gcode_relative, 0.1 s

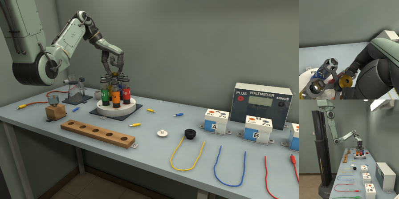R 516 76 201, 0 -1 -100, 70 -71 0, 10, tips 14 36 148, 22 76 150, 8 54 76, -13 51 67. Base. Camera -175 -584 427, 78 51 -37, 55 -84 -1

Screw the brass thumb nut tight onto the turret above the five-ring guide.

G91 G1 X-0.4 Y0.3 Z0.3 A0.0 B-0.1 C-5.3 S0.0
